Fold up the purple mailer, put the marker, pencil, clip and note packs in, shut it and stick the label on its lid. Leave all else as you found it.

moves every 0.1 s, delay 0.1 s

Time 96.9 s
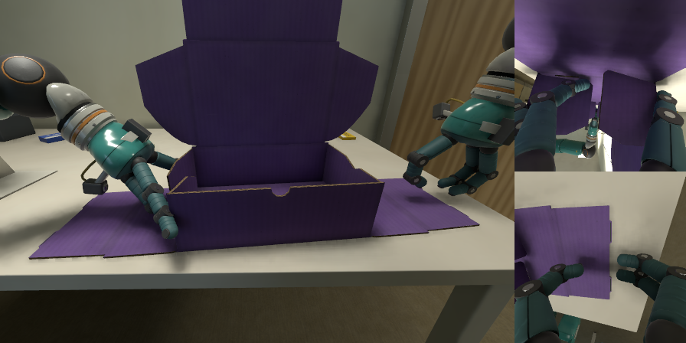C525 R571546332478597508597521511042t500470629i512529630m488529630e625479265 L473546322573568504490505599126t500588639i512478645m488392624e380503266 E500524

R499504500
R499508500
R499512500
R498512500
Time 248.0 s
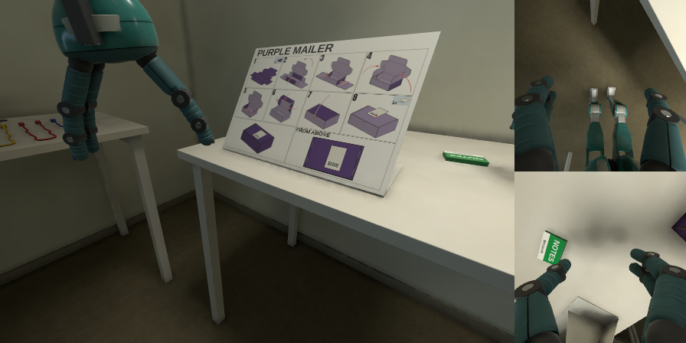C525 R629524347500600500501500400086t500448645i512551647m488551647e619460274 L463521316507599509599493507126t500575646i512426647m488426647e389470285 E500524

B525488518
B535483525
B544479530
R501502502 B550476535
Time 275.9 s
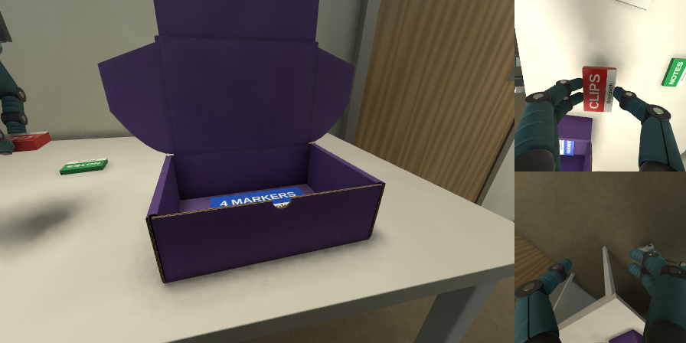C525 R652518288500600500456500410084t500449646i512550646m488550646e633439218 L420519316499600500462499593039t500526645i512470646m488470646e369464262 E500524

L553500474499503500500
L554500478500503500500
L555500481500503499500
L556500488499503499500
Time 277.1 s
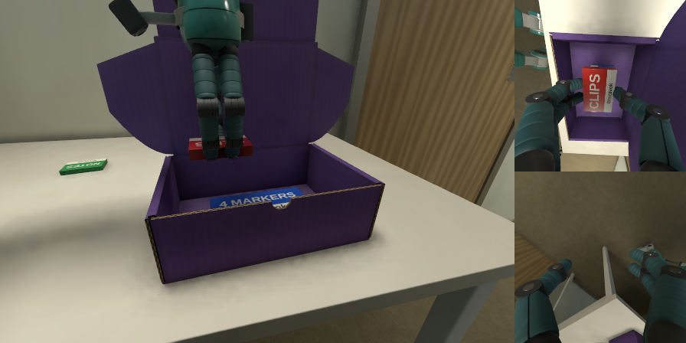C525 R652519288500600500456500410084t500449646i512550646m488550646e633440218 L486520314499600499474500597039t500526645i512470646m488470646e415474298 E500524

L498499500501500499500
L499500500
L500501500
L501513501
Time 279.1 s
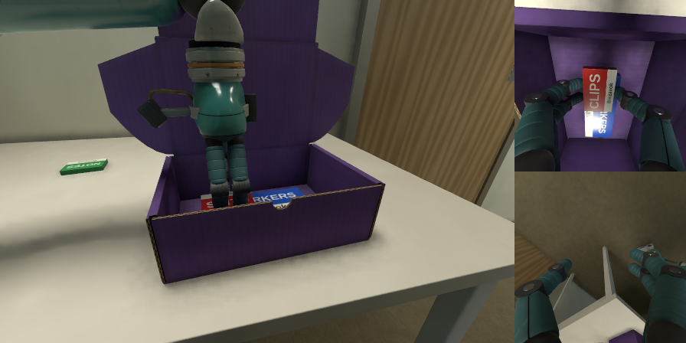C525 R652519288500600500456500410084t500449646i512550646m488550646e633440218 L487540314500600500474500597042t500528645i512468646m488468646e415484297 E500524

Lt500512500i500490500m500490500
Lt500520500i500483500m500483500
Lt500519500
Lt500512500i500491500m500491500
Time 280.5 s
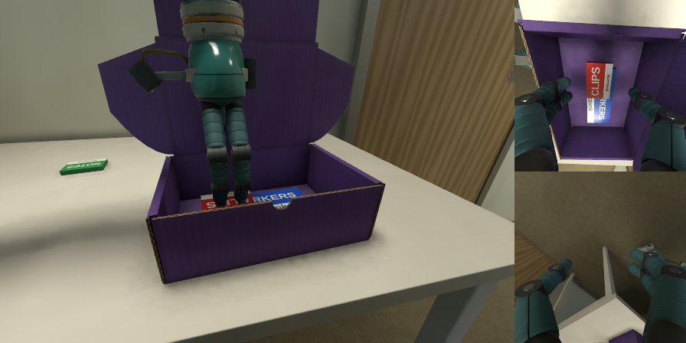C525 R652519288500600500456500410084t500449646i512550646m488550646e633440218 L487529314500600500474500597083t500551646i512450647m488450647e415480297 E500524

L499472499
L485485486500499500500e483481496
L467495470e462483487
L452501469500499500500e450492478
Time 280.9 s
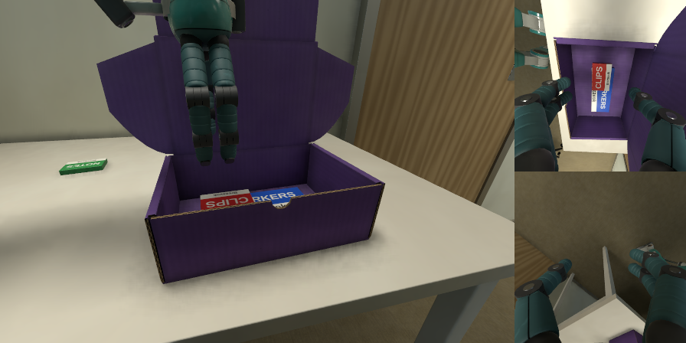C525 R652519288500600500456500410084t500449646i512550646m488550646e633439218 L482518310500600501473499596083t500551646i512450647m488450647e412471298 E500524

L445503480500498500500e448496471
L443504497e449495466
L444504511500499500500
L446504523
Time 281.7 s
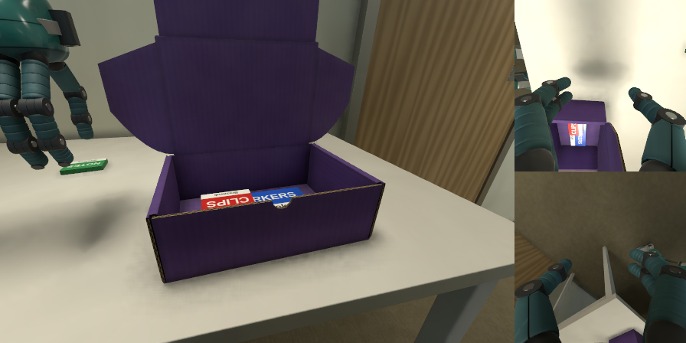C525 R652518288500600500456500410084t500449646i512550646m488550646e633440219 L437521318500600502469498595083t500551646i512450647m488450647e377466273 E500524

L459504545501499500500
L461504546501498500500
L463504547
L465503547502499501500
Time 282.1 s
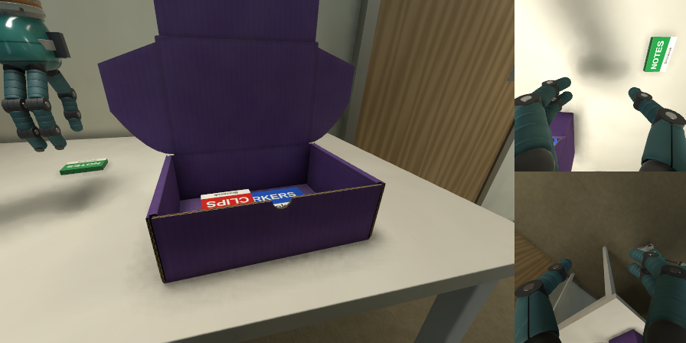C525 R652518288500600500456500410084t500449646i512550646m488550646e633439218 L419523338501600502467498594083t500551646i512450647m488450647e377467273 E500524

L466503548502499501500
L469504546501498501500
L474504542
L479503535
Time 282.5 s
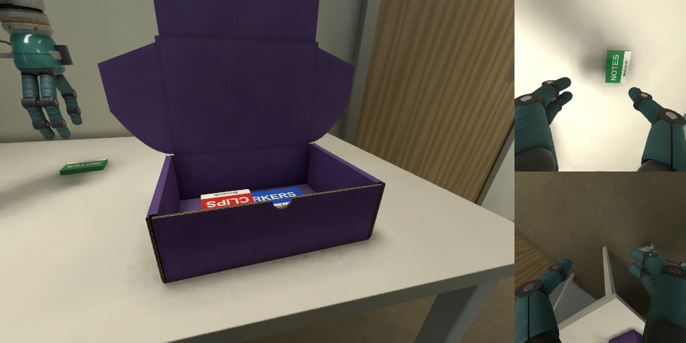C525 R652518288500600500456500410084t500449646i512550646m488550646e633439218 L404524358501600503465497594083t500551646i512450647m488450647e386469282 E500524

L489501519502500501500
hold
hold
hold
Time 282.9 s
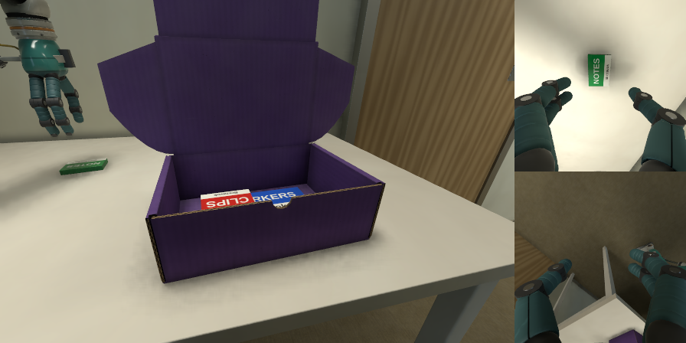C525 R652518288500600500456500410084t500449646i512550646m488550646e633439219 L399525365500600505465496594083t500551646i512450647m488450647e393469288 E500524

L501500501500500500500
Lt500497500i500502500m500501500
L499516501500499500500t500493500i500505500m500505500
L496539501500498500500t500494500
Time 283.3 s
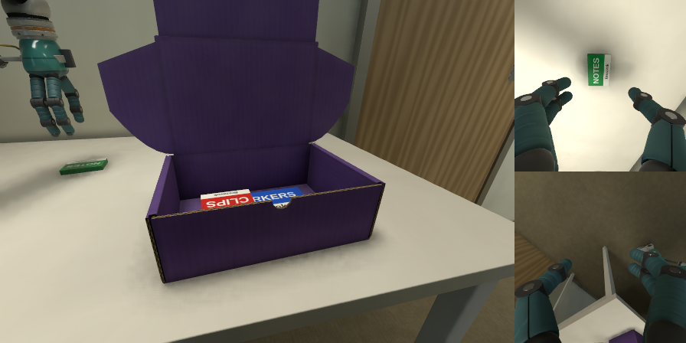C525 R652518288500600500456500410084t500449646i512550646m488550646e633439218 L400525365500600505465496594083t500550646i512450647m488450647e393469288 E500524

L496549501t500497500i500505500m500505500
L499543501m500503500
L500531500
L501520500t500502500
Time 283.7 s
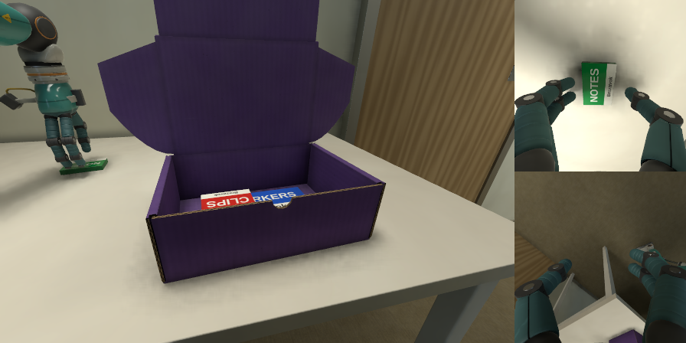C525 R652518288500600500456500410084t500449646i512550646m488550646e633439218 L398544366500600504463496593072t500545646i512456647m488456647e395478289 E500524

L500510500t500498500i500504500m500504500
Lt500499500i500501500m500501500
Lt500494500i500504501m500504500
Lt500499500i500500501m500500501
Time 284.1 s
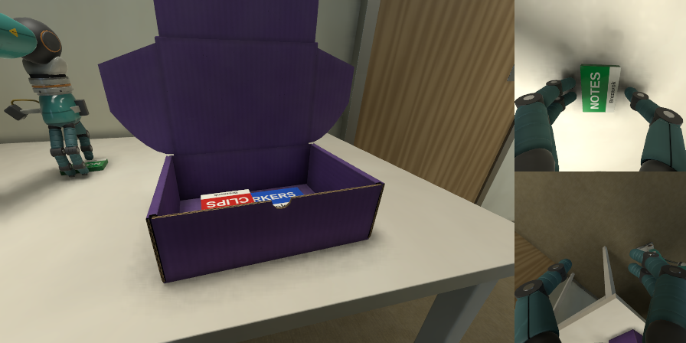C525 R652518288500600500456500410084t500449646i512550646m488550646e633440219 L398547366500600504463496593071t500545646i512457646m488457647e396480289 E500524

Lt500499500i500502501m500502500
Lt500495500i500505500m500505500
Lt500495500
Lm500505500
Lt500495500i500505501m500505500
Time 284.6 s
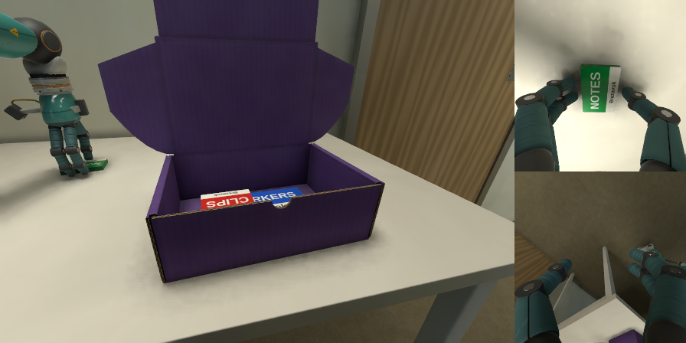C525 R652519288500600500456500410084t500449646i512550646m488550646e633440219 L398547365500600504463496593063t500539646i512458646m488460647e396480289 E500524

Lt500495500m500505500
Lt500495500i500500501m500505500
Lt500495500m500505500
Lt500494500m500505500
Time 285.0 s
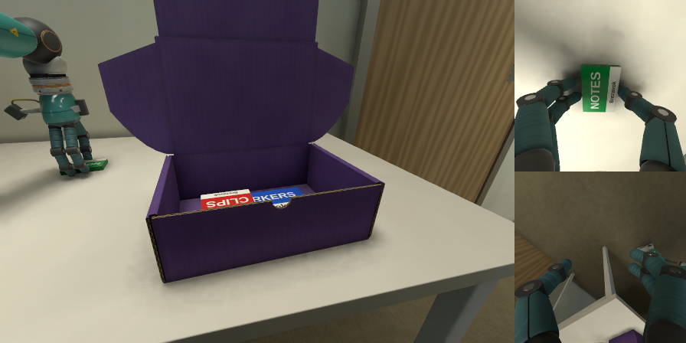C525 R652519288500600500456500410084t500449646i512550646m488550646e633440219 L398547366500600504463496593056t500534646i512458647m488465647e396480289 E500524

Lt500498499i500501500m500501500
Lt500495498i500506500m500504499
Lt500490497i500510499m500508498
Lt500488497i500512499m500510498
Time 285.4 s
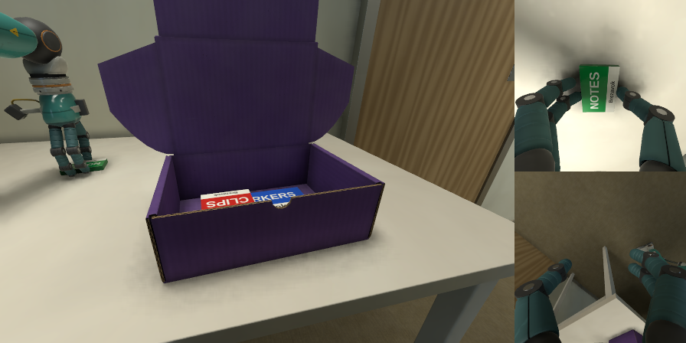C525 R652518288500600500456500410084t500449646i512550646m488550646e633440219 L398547366500600504463496593053t500532645i512457646m488465647e396480289 E500524

Li500510500m500511498
Lt500488498m500514498
hold
Lm500515498
hold
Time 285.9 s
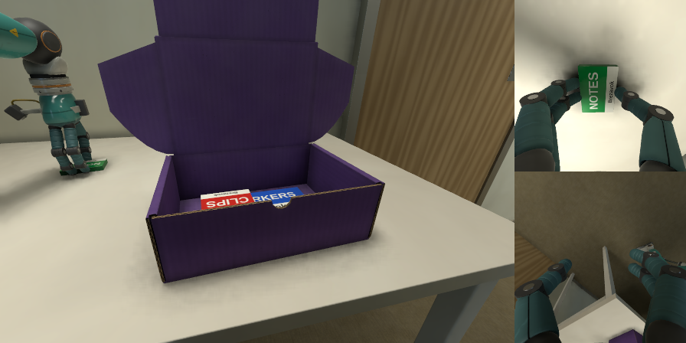C525 R652518288500600500456500410084t500449646i512550646m488550646e633440219 L398547366500600504463496593048t500529645i512464646m488465646e396480289 E500524

hold
L500496500
L500486500
L500469501
L500453500
L500445500
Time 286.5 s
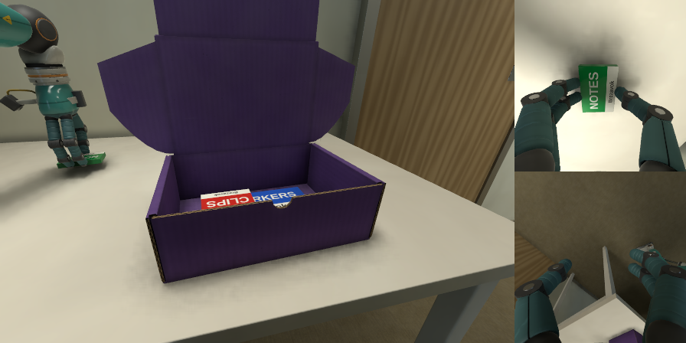C525 R652518288500600500456500410084t500449646i512550646m488550646e633439218 L399543365500600505463496593047t500530646i512464646m488466647e395477288 E500524

L500446500
L500463500
L500485500
hold
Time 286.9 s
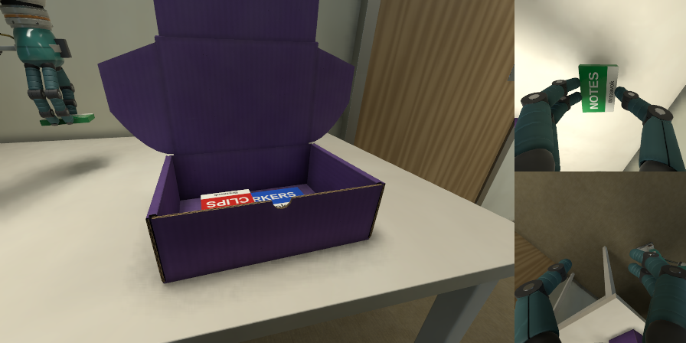C525 R652518288500600500456500410084t500449646i512550646m488550646e633439218 L398519366500600505463495593047t500530646i512464646m488466647e394467289 E500524

L500501500
L500501499
L502500488
L506500471
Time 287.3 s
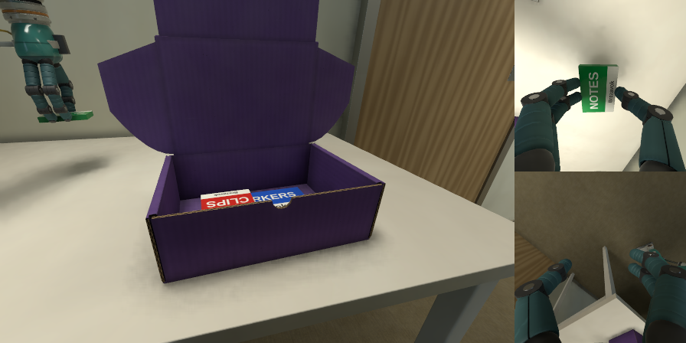C525 R652518288500600500456500410084t500449646i512550646m488550646e633439218 L399519365500600505463496593047t500530646i512464646m488466647e394467288 E500524

L508500460500501500500
L512500452
L517500446500501499500e467490463
L522500443500502499500
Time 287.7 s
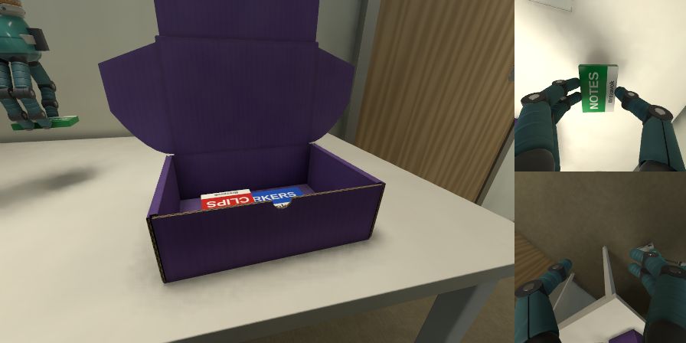C525 R652518288500600500456500410084t500449646i512550646m488550646e633439218 L403519346499600505464495593047t500530646i512464646m488466647e379466276 E500524

L526500444
L532500448499501499500
L537500451499501499500
L543500457499502499500
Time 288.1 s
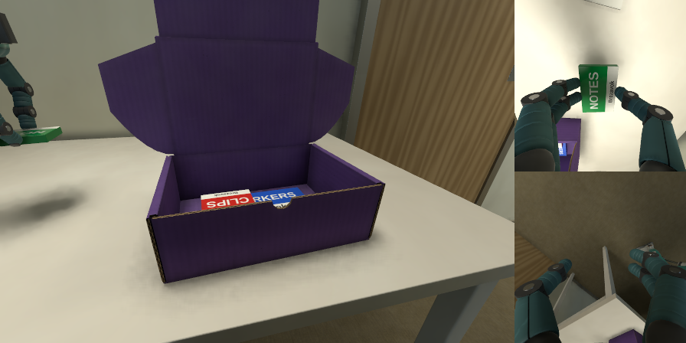C525 R652518288500600500456500410084t500449646i512550646m488550646e633440219 L414519325500600506466494594047t500530646i512464646m488466647e369461262 E500524

L549500463
L554500471
L557500479499501500500e523510535
L559501487499502500500e532511542
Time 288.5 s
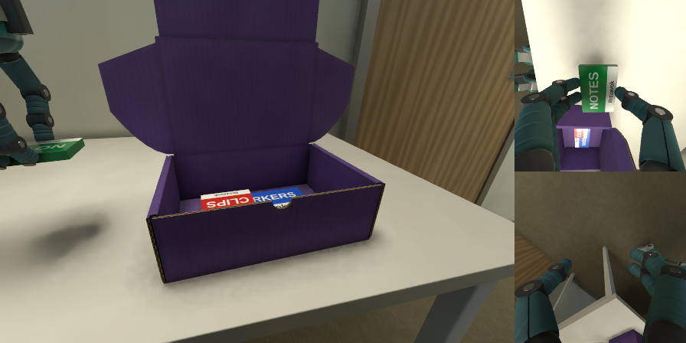C525 R652518288500600500456500410084t500449646i512550646m488550646e633440219 L437519308500600506468495595047t500530646i512464646m488466647e371463265 E500524

L561500494e540512545
L561500501500501499500
L561500505500502499500
L560499510
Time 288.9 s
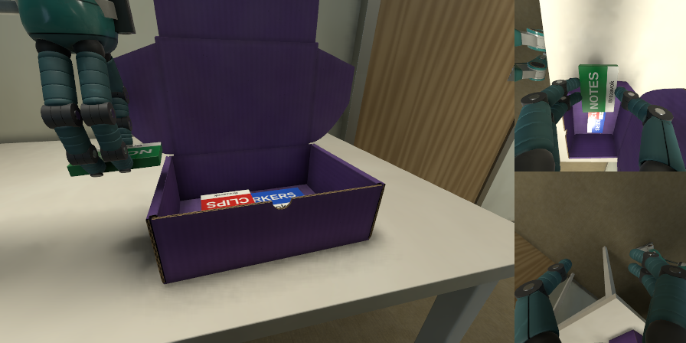C525 R652519288500600500456500410084t500449646i512550646m488550646e633440219 L464519306500600505470495595047t500530646i512464646m488466647e388468284 E500524

L560500514500501500500
L558500517500501499500
L557500519500502499500
L557499522
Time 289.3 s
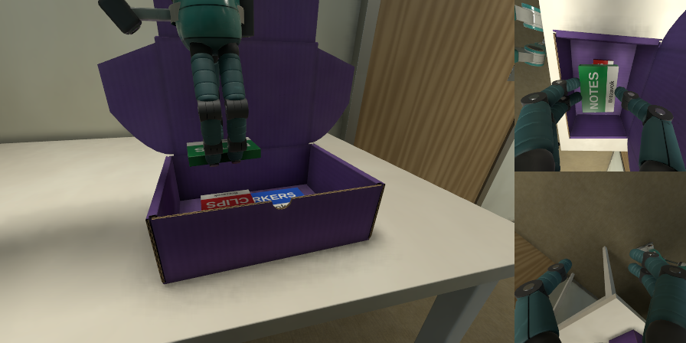C525 R652519288500600500456500410084t500449646i512550646m488550646e633440218 L490519312501600505472496596047t500530646i512464646m488466647e413471298 E500524

L555500523500502500500
L537500516
L513500506
hold
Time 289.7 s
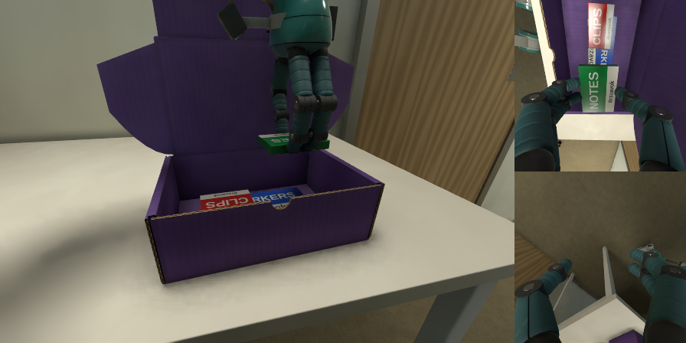C525 R652519288500600500456500410084t500449646i512550646m488550646e633440218 L508519320500600504474496597047t500530646i512464646m488466647e436470302 E500524

hold
hold
hold
L501516501
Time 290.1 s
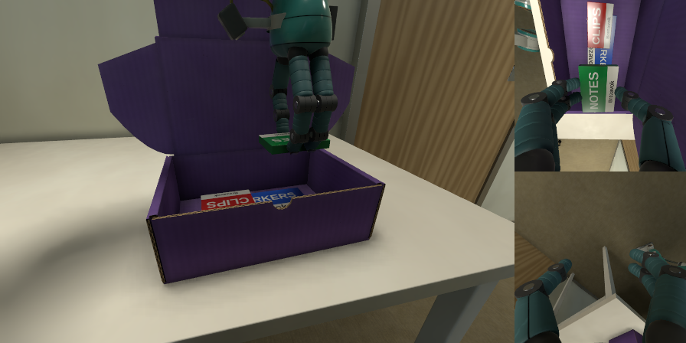C525 R652519288500600500456500410084t500449646i512550646m488550646e633440218 L509519320501600504474496597047t500530646i512464646m488466647e436470302 E500524

L501531501
L501538501
L500537501
L500529500
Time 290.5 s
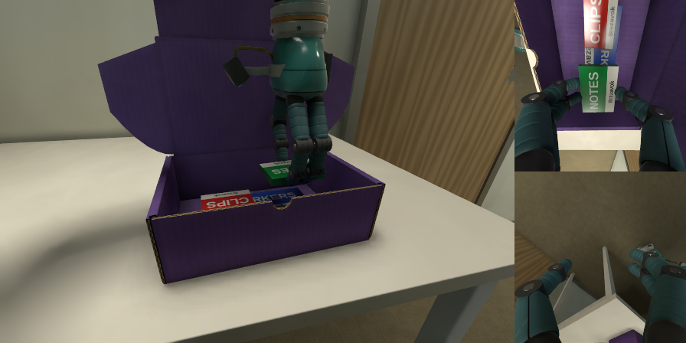C525 R652519288500600500456500410084t500449646i512550646m488550646e633440218 L509530321501600504474496597047t500530646i512464646m488466647e436476302 E500524

L500518500
L500509500
L500505500
L500503500
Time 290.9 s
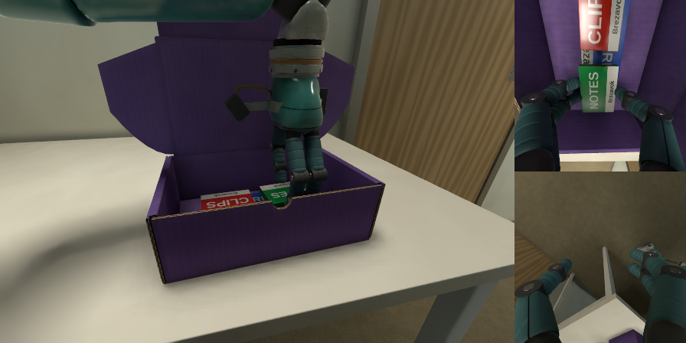C525 R652519288500600500456500410084t500449646i512550646m488550646e633440218 L509539321501600504474496597047t500530646i512464646m488466647e436481301 E500524

hold
hold
hold
R475497507501494500500t500510500i500491500m500491500 Lt500494499i500502500m500507499
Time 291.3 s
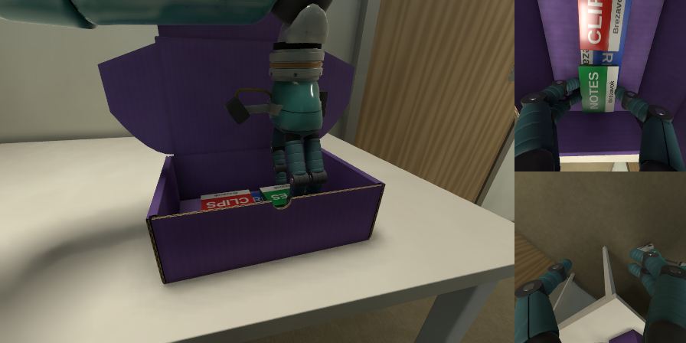C525 R652519288500600500456500410084t500449646i512550646m488550646e633440218 L509540321501600504474496597047t500530646i512464646m488466647e436481301 E500524

R450495513502487500500t500513500i500487500m500487500 Lt500499500i500501500m500501500
R440493515503485500500i500488500m500487500 Lt500501500i500498500m500499500
R440493516503485500500i500488500m500488500 L500498500t500503500i500497500m500497500
R441494516503485501500t500507500i500490500m500490500 L500488500t500504500i500496500m500496500
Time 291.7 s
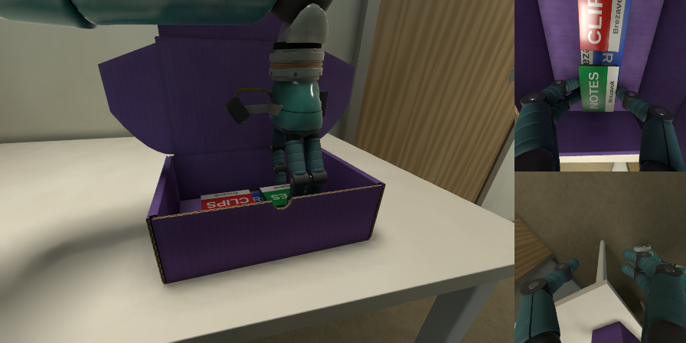C525 R634517293500600503470502405062t500460646i512539646m488539646e633439218 L509540321501600504474496597050t500531646i512464647m488465647e436481301 E500524

R442494515503485501500t500504500i500495500m500495500 L500475500t500511500i500492500m500492500
R442493515503485501500t500505500i500496500m500496500 L500462500t500517500i500486500m500487500
R441493516503485501500t500505500 L500455499i500490500m500490500
R441494516503485502500t500504499i500497500m500497500 L500462499i500496500
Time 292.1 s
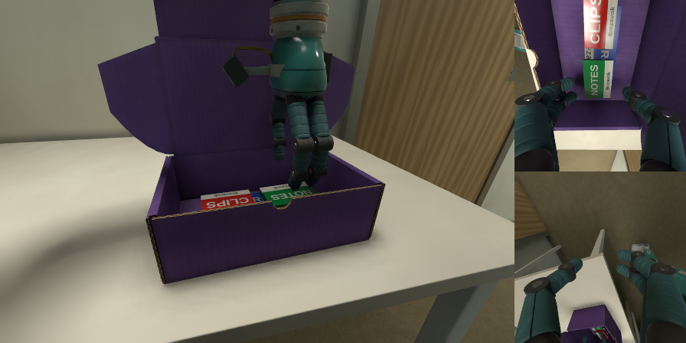C525 R605513300498600508495508400048t500466646i512531646m488531646e634441226 L509527321501600505474496597073t500544646i512453647m488455647e436476302 E500524

R441494516503485502500t500503500m500499500 L496474499500501500500
R441493516502485502500t500504499i500497499m500497499 L476484493501506500500
R442493516502486502500t500501500i500499500m500500501e490511545 L454490486502511500500
R441493515503486502500i500501500m500501500 L443493483502512500500e441495489
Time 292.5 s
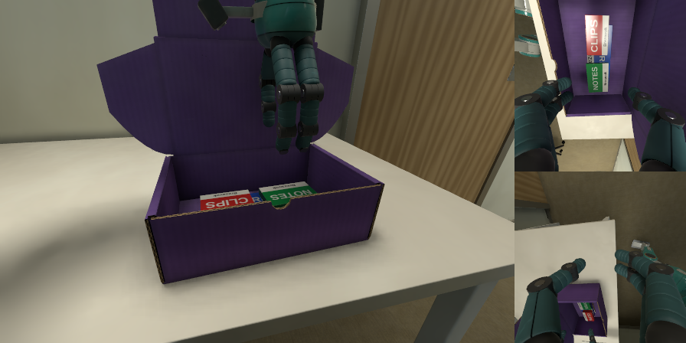C525 R579511307493599510518511402040t500471645i512528646m488528646e632447242 L502517318501600506480494598081t500550646i512451647m488451647e431469302 E500524

R445493514503486501500m500501500 L443493484502513500500
R466497508501491501500i500501500 L443493484502514500500
R489500503 L443494485502513500500
L443493486502513499500
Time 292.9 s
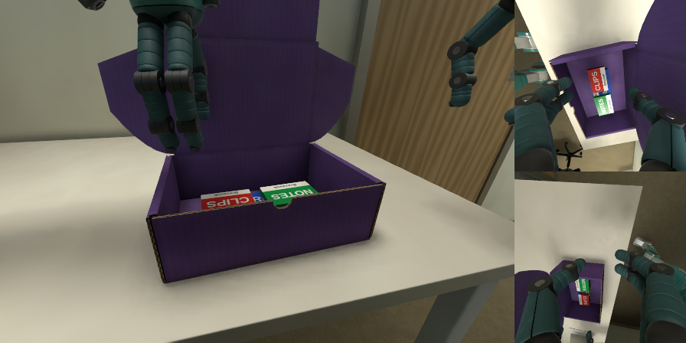C525 R561508312491599512533514407041t500470645i512529646m488529646e627451259 L477513311504600509500491600081t500550646i512451647m488451647e405467295 E500524

L443493488502513499500
L442493492501513500500
L442493497501513500500
L447494508502513499500
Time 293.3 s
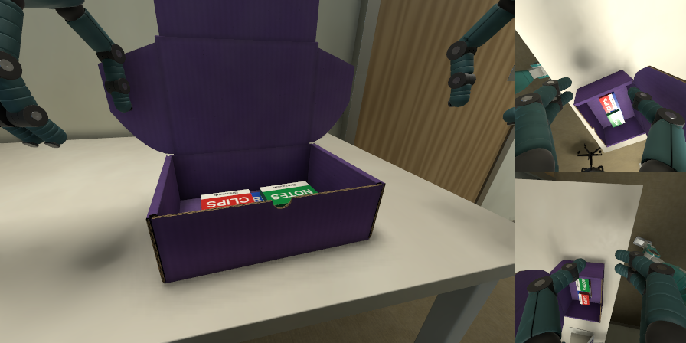C525 R561508312490599512533514407041t500470645i512529646m488529646e627451260 L451510307507599511520488597081t500550646i512451647m488451647e380463277 E500524

L455495518502512499500e478486465
L473497515501508500500
hold
L500500501
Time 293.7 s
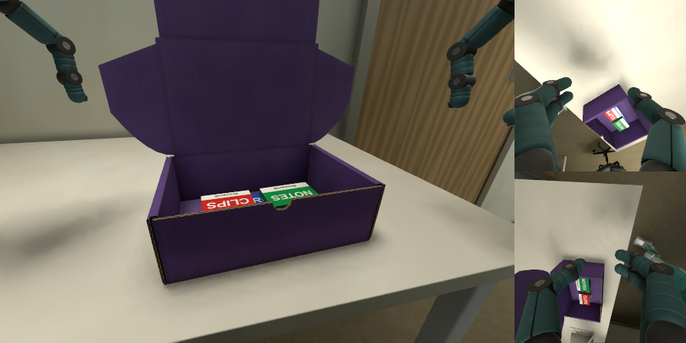C525 R561509312490599512533514407041t500470645i512529646m488529646e627451259 L436509312510599512533485593081t500550646i512451647m488451647e369458262 E500524

hold
hold
hold
B499499502
B494494507
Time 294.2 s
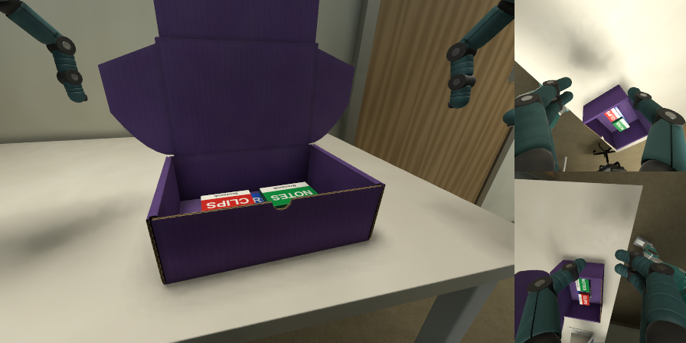C525 R561509312490599512533514407041t500470645i512529646m488529646e627451259 L436509312510599512533485593081t500550646i512451647m488451647e370458262 E500524

B487487514
B481480522
B476474528
B472469532
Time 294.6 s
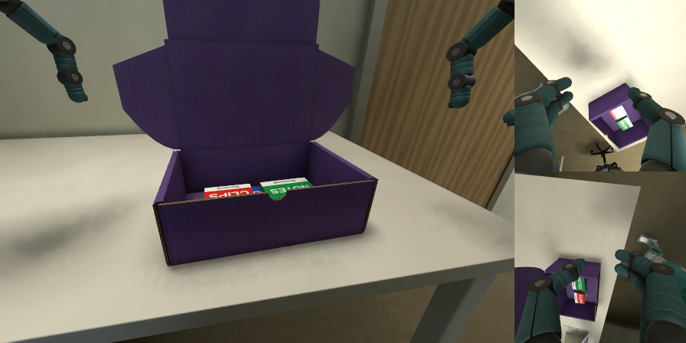C525 R561509312490599512533514407041t500470645i512529646m488529646e626451259 L436509312510599512533485593081t500550646i512451647m488451647e369458265 E500524

B470467535
B469466537
L500500500 B469466537
B470468535
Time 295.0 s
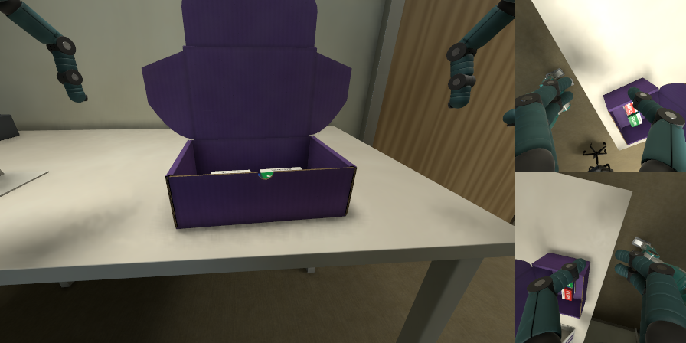C525 R561509312490599512533514407041t500470645i512529646m488529646e626451260 L436509312510599512533485593081t500550646i512451647m488451647e369458262 E500524

B473471532
B478476527
B483482520
B489488513
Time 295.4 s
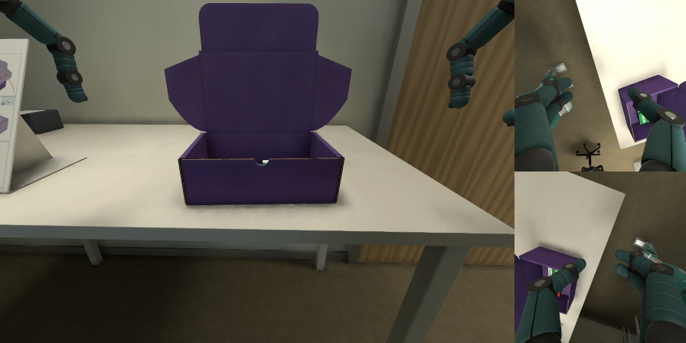C525 R561509312490599512533514407041t500470645i512529646m488529646e626451260 L436508312510599512533485593081t500550646i512451647m488451647e369459264 E500524

hold
hold
hold
hold
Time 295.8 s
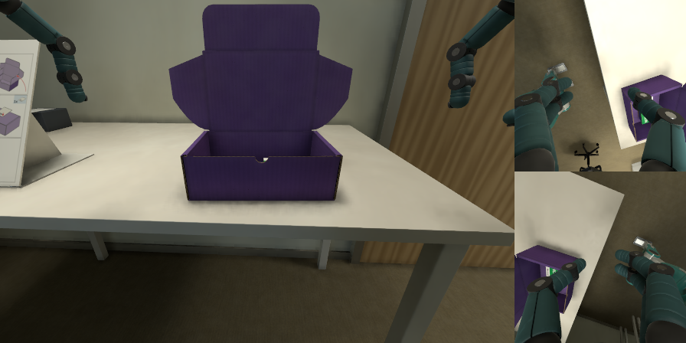C525 R561509312490599512533514407041t500470645i512529646m488529646e627451259 L436509312510599512533485593081t500550646i512451647m488451647e370458261 E500524

hold
hold
hold
hold
R498486518499503512500 L504486518499497488500t500492500i500507500m500507500
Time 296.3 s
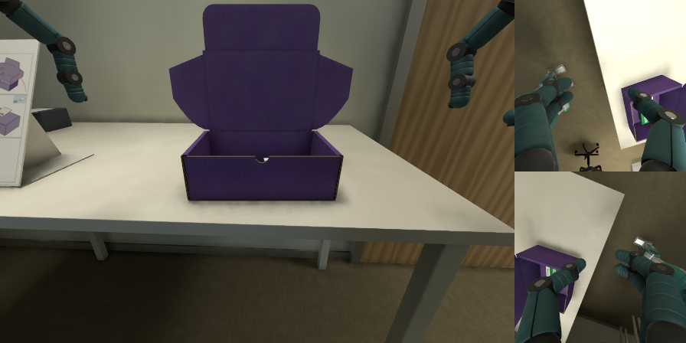C525 R561509312490599512533514407041t500470645i512529646m488529646e626451259 L436509312510599512533485593081t500550646i512451647m488451647e369458262 E500524

R495472536498507525500 L507471536498493475500t500487500i500512500m500511500
R494467543498508529500 L509468543497492471500i500512500m500511500
R492469544498508530500 L511470544497492470500i500512500m500512500
R490472545498508530500 L512473545498492470500t500494500i500506500m500507500
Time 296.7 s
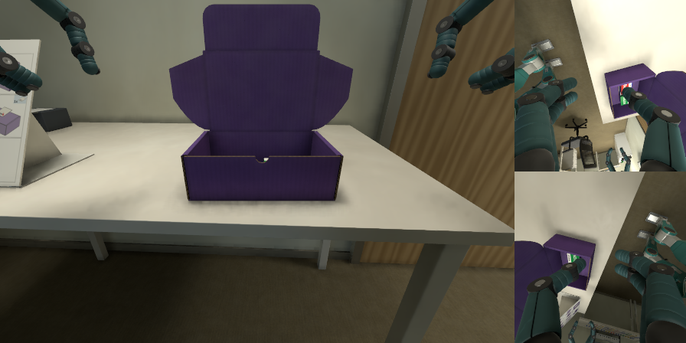C525 R559501322468594511522519404042t500470645i512529646m488529646e627452259 L438501322532594511523481596065t500541646i512459647m488458647e370460263 E500524

R489474546498509529500 L513475546498492471500t500496499m500503499
R487478546498509529500 L515478546498492471500t500497500i500503500m500503500
R484481547498508529500 L517481546497492471500t500498500i500502500m500502500
R482484548498508529500 L520485547497492471500t500494499i500505499m500506499
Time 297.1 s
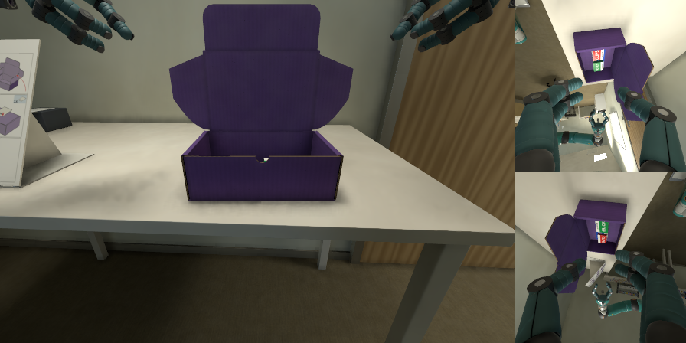C525 R552487344428568515498520402042t500470645i512529646m488529646e623458267 L446487344572568514499480598050t500534645i512467647m488467646e375468270 E500524

R480488548498509529500 L522488548498491470500t500498500i500501500m500501500
R477494547499509529500 L523493547498491471500t500494499i500505499m500505499
R477497543499508527500 L523497543498492473500t500500501i500500501m500500501
R486499527499505517500 L515500527499495483500t500496500i500503500m500503500
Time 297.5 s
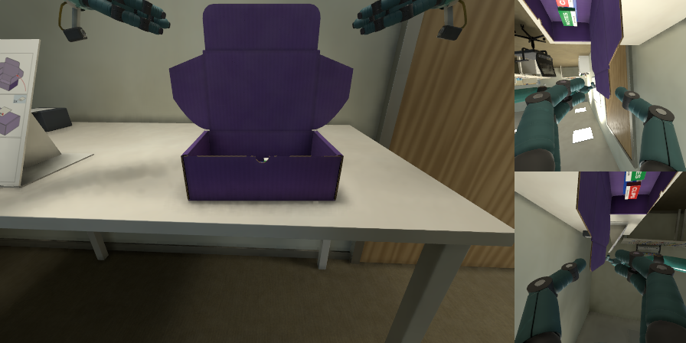C525 R543480365408531523479511403042t500470645i512529646m488529646e613471279 L456481366592531522480489597043t500530645i512470646m488470646e386480282 E500524

R495500509 L505500509t500501500i500499500m500499500
R499498499500501501500 Lt500501500
Li500499500m500499500
L500501500
